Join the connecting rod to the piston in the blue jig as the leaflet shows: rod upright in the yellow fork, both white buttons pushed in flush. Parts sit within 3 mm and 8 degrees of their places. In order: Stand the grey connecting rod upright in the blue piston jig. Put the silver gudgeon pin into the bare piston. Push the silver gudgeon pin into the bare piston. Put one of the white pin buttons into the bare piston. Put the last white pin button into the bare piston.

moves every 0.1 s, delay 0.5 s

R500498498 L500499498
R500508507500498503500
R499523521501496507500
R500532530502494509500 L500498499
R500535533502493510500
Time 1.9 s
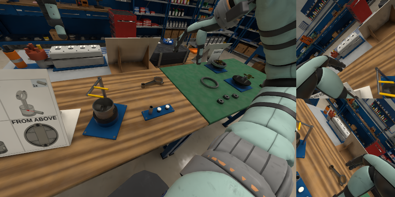C546 R537530337500600500440500580081t513490603i518589604m503590605e608532309 L456515314500600500560500420081t513510603i518411604m503410605e425487237

R499535532502493511500
R499535531502494511500
R499534532502494510500
R499534532502493509500e487542506
R498534533502492507500e482539509
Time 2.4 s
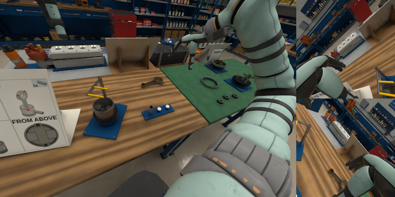C546 R537541347490599501435493576081t513490603i518589604m503590605e611542309 L456514314500600500560500420081t513510603i518411604m503410605e425487237

R498533535502492504500e480530511
R498531536502491500500e478518515
R498530536502490496500e475509520
R497529537502490492500e472502524
R497527537503489490500e468498526
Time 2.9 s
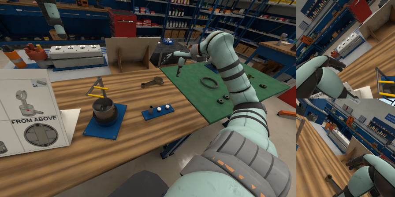C546 R536559364472596500429479567081t513490603i518589604m503590605e608565310 L456514314500600500560500420081t513510603i518411604m503410605e425487237

R497526538503489490500
R497527538503489489500
R497527538503489488500
R497526539504489489500
R498518527503492492500
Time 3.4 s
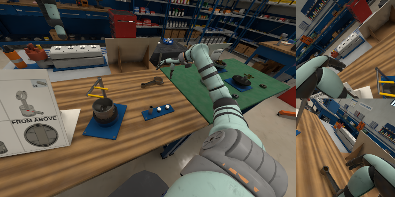C546 R534579387477597496415482550081t513490603i518589604m503590605e596574319 L456515314500600500560500420081t513510603i518411604m503410605e425487237

R498506509502497495500
hold
hold
hold
hold
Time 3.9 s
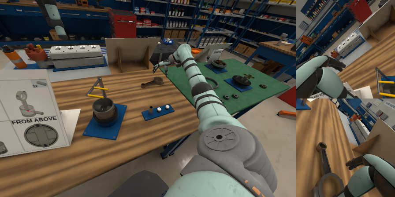C546 R534594407495600497405496532081t513490603i518589604m503590605e571568334 L456515314500600500560500420081t513510603i518411604m503410605e425487237

hold
R499497497
R500496496
hold
hold
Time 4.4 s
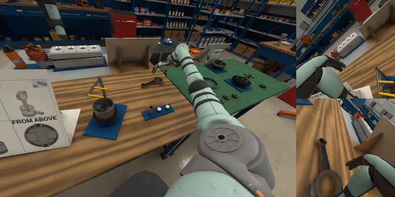C546 R534596410500600498404500529081t513490603i518589604m503590605e567566336 L456515314500600500560500420081t513510603i518411604m503410605e425487237

hold
R500514498
R500528498
R501529498
R500522498
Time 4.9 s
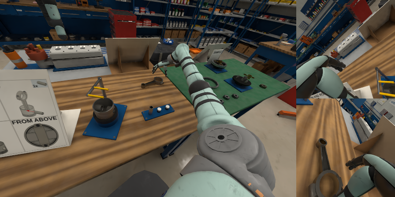C546 R534596410500600498404500529081t513490603i518589604m503590605e568566336 L456515314500600500560500420081t513510603i518411604m503410605e425487237

R500511497500500500500
hold
hold
hold
hold
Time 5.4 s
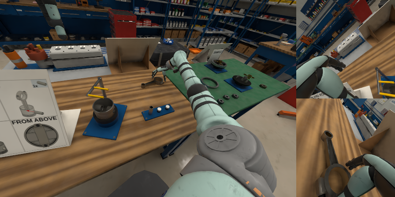C546 R534608410500600498404500529081t513490603i518589604m503590605e567570335 L456515314500600500560500420081t513510603i518411604m503410605e425487237

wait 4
Rt500505501i500495501m500495500
hold
Rt500504501i500495501m500495500
Rt500506500i500495500m500495500
Rt500506500i500495500m500495500
Rm500495500
Ri500502500m500501500
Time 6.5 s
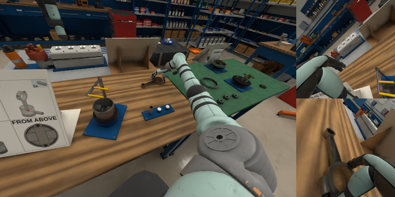C546 R534609410500600498404500529081t513490604i518588605m503589605e567572334 L456515314500600500560500420081t513510603i518411604m503410605e425487237

Rt500512501i500493501m500496500
Rt501524500i500484501m500492500
Rt502534498i499477500m500487500
hold
Rt502533496i500477499m499488499
Rt503533496i500477499
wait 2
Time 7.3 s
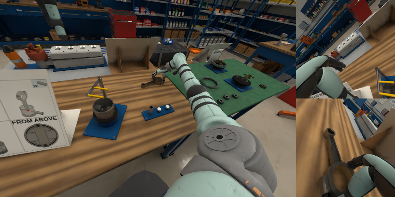C546 R534610410500600498404500529067t513501605i518580606m504581605e567572334 L456515314500600500560500420081t513510603i518411604m503410605e425487237

R496489500504497495500
R492480502509494490500
R490476502510493488500
R490474501510493488500
R490476501510493489500
R489479501510492490500
R488480501511491490500
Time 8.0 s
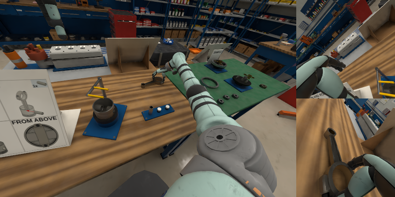C546 R533608410503600500404503527065t512501605i517579605m504579605e566571335 L456515314500600500560500420081t513510603i518411604m503410605e425487237

R488481501511490491500
R488482501510489492500
R488483501510489492500
R488484500510489492500
R488484499510489493500
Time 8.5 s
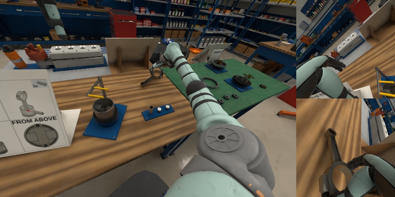C546 R528597413523595521403520515065t514502605i517579605m504579605e565567336 L456515314500600500560500420081t513510603i518411604m503410605e425487237

R489486498511489494500
R489487498511488494500
R489487497511488495500
R490488497511488496500t499533496i501477500
R491489497511487496500
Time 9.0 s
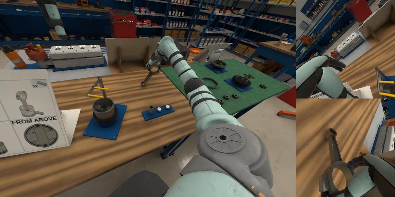C546 R522588415531584545406535501065t514502605i517579605m504579605e562565337 L456515314500600500560500420081t513510603i518411604m503410605e425487237

R491490496511487496500
R492490495511488497500
R493491494511488498500
R495492494511487499500
R495493494511487499500
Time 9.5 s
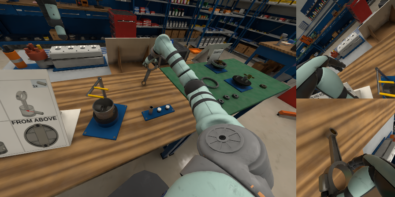C546 R516583416528570566411545490065t515502605i517579605m504579605e563566336 L456515314500600500560500420081t513510603i518411604m503410605e425487237

R495493495511487499500t498532496m498490500
R496492495511486499500
R497491494511486500500
R497490494511487501500
R499488494510487502500
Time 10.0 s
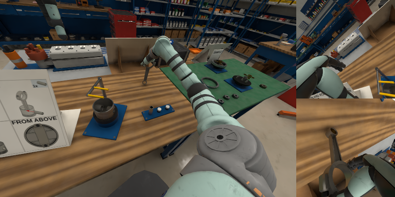C546 R511578415513553584418553479065t514502605i517580605m505579605e568570334 L456515314500600500560500420081t513510603i518411604m503410605e425487237

R500486494510486502500e505509495
R501485495510486503500
R502484495509487504500
R503483494509487503500
R503482493509486503500
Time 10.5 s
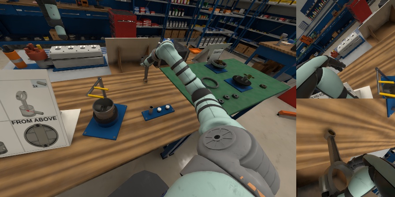C546 R508575413490534594425559470065t513502605i517580605m504580605e574574331 L456515314500600500560500420081t513510603i518411604m503410605e425487237

R504479491508485502500
R506475488506484501500
R510469482502484499500
R512465478499485498500
R508476484499491498500
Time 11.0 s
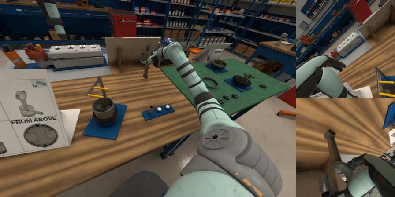C546 R508567411461513591431562462065t513502605i518580605m504580605e578577328 L456514314500600500560500420081t513510603i518411604m503410605e425487236

R503490494
hold
Rt500531496i501476499m498489499
hold
R500496497
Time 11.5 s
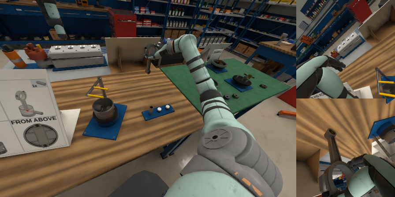C546 R512553403436507576444564447065t513502605i518580605m504580605e583571328 L456514314500600500560500420081t513510603i518411604m503410605e425487236

hold
R500496497
R500497497
hold
hold
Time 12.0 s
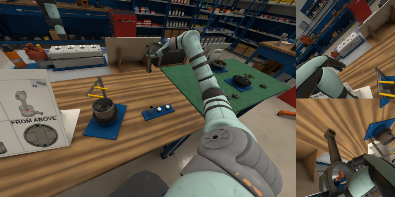C546 R512551402434507575446564446065t513502605i518580605m504580605e583569328 L456515314500600500560500420081t513510603i518411604m503410605e425487236

hold
B497501503
B487503512
B474506525
B463509536
B453510545
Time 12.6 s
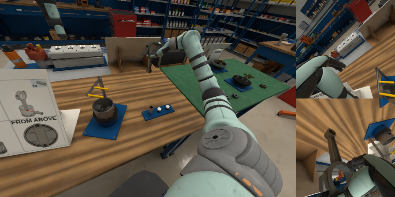C546 R512551401434508575446565446065t513502605i518580605m504579605e583569328 L456514314500600500560500420081t513510603i518411604m503410605e425487236

B446511552
B442512555
Rt501532496 B442512555
B447511551
B454510545
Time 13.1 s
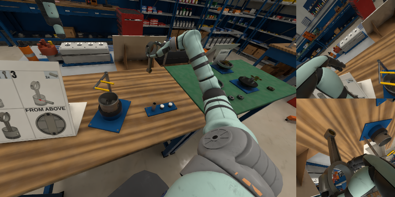C547 R513552400434508575446564446065t513502605i518580605m504579605e584569324 L457515313500600499560499420081t513510603i518411604m503410605e426486229

B463508535
B475506524
B489503511
hold
hold
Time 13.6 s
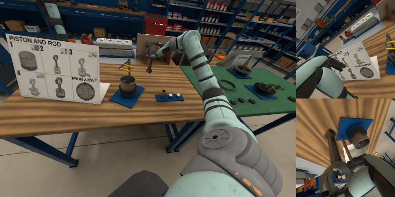C546 R512551402434507575446565446065t513502605i518580605m504579605e583569329 L456514314500600500560500420081t513510603i518411604m503410605e425487238

hold
hold
hold
hold
hold
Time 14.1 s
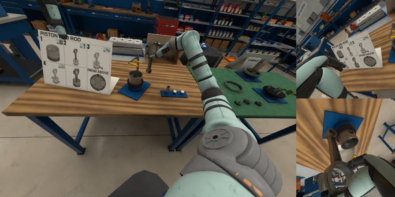C546 R512551402434507575446565446065t514502605i518580605m504579605e583570330 L456515315500600500560500420081t513510603i518411604m503410605e425488238

hold
R496490486499494499500
R494481472498488498500
R493478468498487497500
R492479468497487497500
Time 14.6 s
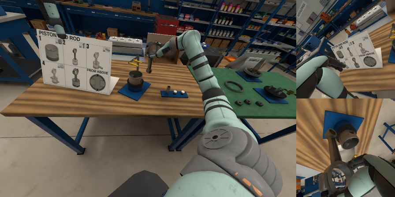C546 R512551401434507575446565446065t514502605i518580605m504579605e583569329 L456514314500600500560500420081t513510603i518411604m503410605e425487237

R490483469497486497500
R488489472497486497500
R484495479497489497500
R481500486498491497500
R487501491 L500498497
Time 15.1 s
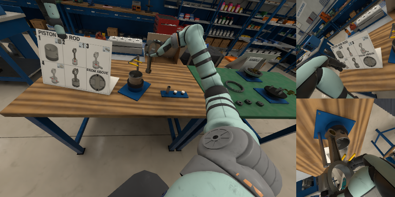C546 R510546392425511565456564438065t514502605i518580605m504579605e585565329 L456514314500600500560500420081t513510603i518411604m503410605e425487236

hold
hold
hold
hold
R499497498
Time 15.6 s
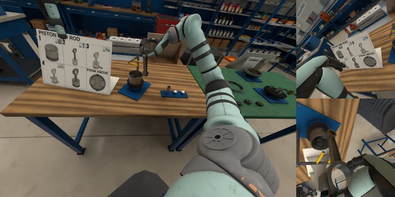C546 R502543380413519546475563426065t514502605i518580605m504579605e582560331 L456514314500600500560500420081t513510603i518411604m503410605e425487237

R493497500501501500500
R483496504504503499500
R478497507505503499500
R478499508
R482504506
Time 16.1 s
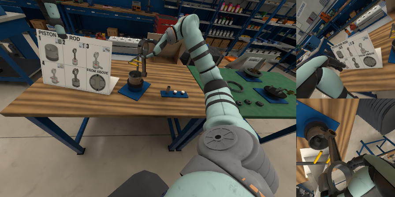C546 R501543379413519545475563426065t514502605i518580605m504579605e582560332 L456514314500600500560500420081t513510603i518411604m503410605e425487237

R490510503501500500500
R497509500
hold
R500498498
hold
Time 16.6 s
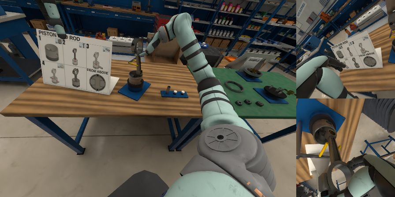C546 R492543383415518549474566430065t514502605i518580605m504579605e574560335 L456514314500600500560500420081t513510603i518411604m503410605e425487237

Rt499531496
hold
hold
hold
hold
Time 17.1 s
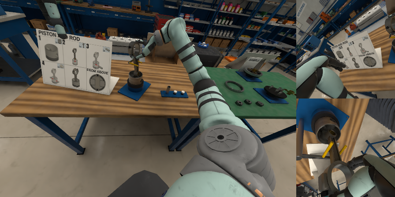C546 R489548384415517549474567430065t514502605i518580605m504579605e572563335 L456514314500600500560500420081t513510603i518411604m503410605e425487236

R499498498500500499500
R498500498500500498500
R497501498
R496500499
R496500499
R496500499
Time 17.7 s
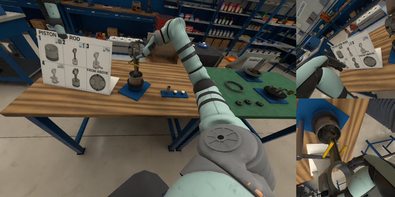C546 R489548385415517549474567430065t514502605i518580605m504579605e572563335 L456514314500600500560500420081t513510603i518411604m503410605e425487236

R497500499
R499501499501501501500
R501501498
R503501497502500502500
R505502497502500503500
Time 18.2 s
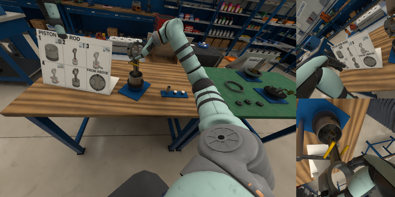C546 R488549385415519549475567430065t514502605i518580605m504579605e571563335 L456514314500600500560500420081t513510603i518411604m503410605e425487236

R505503497501500503500
R499498499500500500500
R497498501500500499500t505533497m498492500
hold
R500499498501500500500
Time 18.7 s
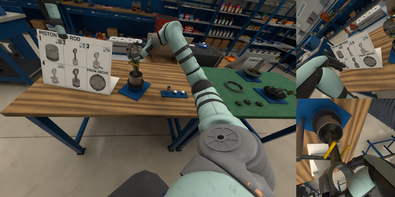C546 R487550385415517550473567431065t511502605i518579605m504579605e571565335 L456514314500600500560500420081t513510603i518411604m503410605e425487237

hold
hold
R501494498501499502500t505533496
R502490498500499502500
R505492497499498502500
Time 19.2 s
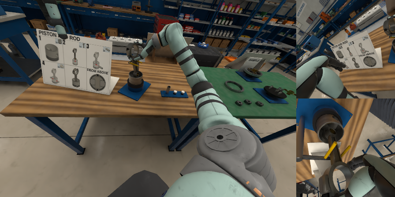C546 R487550385415514550472567432065t511501604i518578605m503578605e571566335 L456515314500600500560500420081t513510603i518411604m503410605e425487237

R507496495498496503500
R505497495t499532496m498491499
R502497497500499500500
hold
Rt497532496
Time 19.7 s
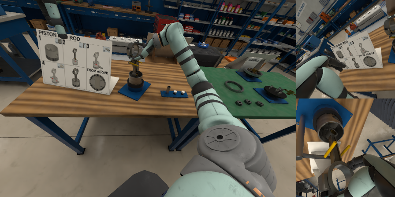C546 R488549385414513549471567432065t515502605i518579605m503578606e571566334 L456514314500600500560500420081t513510603i518411604m503410605e425487237

R499497498
R497495498502500497500
R496495497504500494500
R496497498504500495500
R496498499
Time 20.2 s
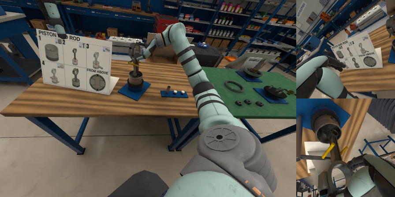C546 R490549384412512546473565430064t516502605i518579605m503578605e572566334 L456514314500600500560500420081t513510603i518411604m503410605e425487237

R496499499
R496500500
R496500500
R498500499
R501500497501500501500t498531496i501476500
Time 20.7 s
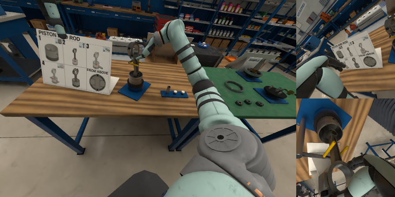C546 R488549384413515546477570432064t514502605i518579605m503579605e571564335 L456514314500600500560500420081t513510603i518411604m503410605e425487236

R503500496502500503500
R504500496502500503500
R504500496502500503500
R504500496502500503500
R504500495502500503500
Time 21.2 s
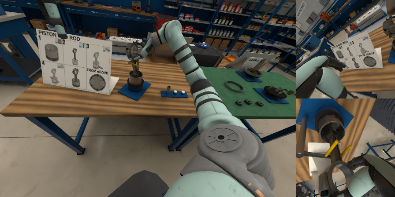C546 R487550385413516546477570432064t514502605i518579605m503579605e570564335 L456514314500600500560500420081t513510603i518411604m503410605e425487236

R504500496502500503500
R504500496502500503500
R504501496501500503500
R503502496501500502500
R502502497
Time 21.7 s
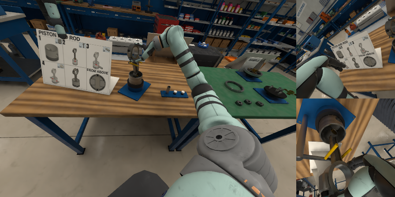C546 R489551384412509547473571435065t513502605i518580605m503579605e572569333 L456514314500600500560500420081t513510603i518411604m503410605e425487236

R502502497501500501500
R502502497501500502500
R502502497501500502500
hold
hold
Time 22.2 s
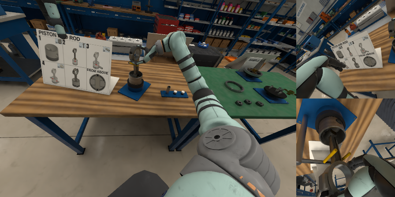C546 R491553383412504547469571437065t513502605i518580605m503579605e575573331 L456514314500600500560500420081t513510603i518411604m503410605e425487236

hold
R502499497499500502500
R503500497498500503500
R502500497499500503500
R501501498
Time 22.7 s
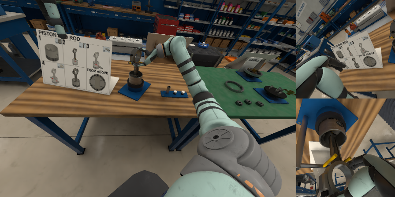C546 R492556383412501547467571437065t513502605i518580605m503579605e576576329 L456514314500600500560500420081t513510603i518411604m503410605e425487236

R500501498
R500500498
hold
hold
R500498499
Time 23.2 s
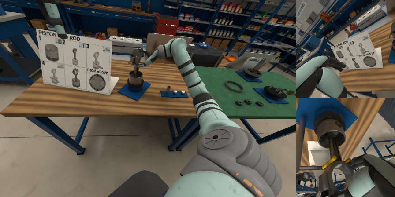C546 R493556382412499547465568436065t513502605i518580605m503579605e576578328 L456514314500600500560500420081t513510603i518411604m503410605e425487237

hold
hold
hold
R500497498500500500500
hold
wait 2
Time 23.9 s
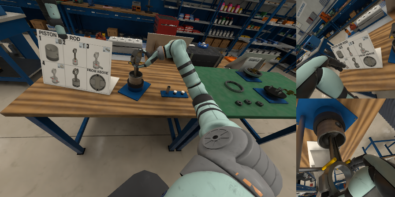C546 R493557383412499547465568436065t512502604i518579605m503578605e576579328 L456514314500600500560500420081t513510603i518411604m503410605e425487237

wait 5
R500498498500500500500t500518500i501487501m499495500
Rt500502500i500499500m500499500
Rt500499500i500501500m500501500
Rt499499500i500502500m500502500
Rt499498500i500502500m499503500
Rt500498500i500502500m499503500
Rt500492499i500504500m499508500
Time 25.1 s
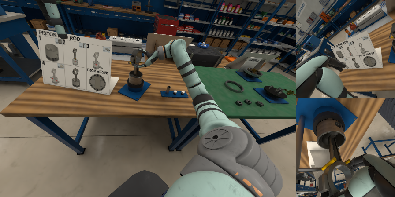C546 R493557382412499547465568435065t512501604i518579605m503579605e576579328 L456514314500600500560500420081t513510603i518411604m503410605e425487237

Rt501494500i500505500
Ri500505499m500503500
hold
hold
Ri501502499
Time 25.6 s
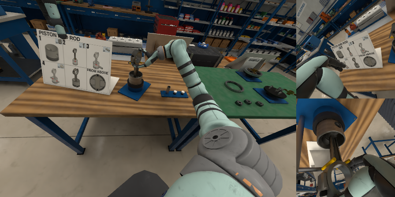C546 R493557382412499547465568435072t512498604i517583605m503582605e576579328 L456514314500600500560500420081t513510603i518411604m503410605e425487237

hold
Ri501503499
hold
Ri501504499
hold
R500498499501500500500
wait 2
R519500489i500499500
R536502482
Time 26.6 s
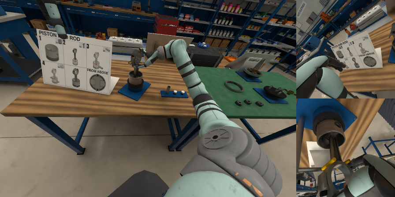C546 R493557382412499547465568435081t513492604i518588605m503586605e576579329 L456514314500600500560500420081t513510603i518411604m503410605e425487237

R526500486i500498501
R508498494501499500500i500497501
hold
hold
hold
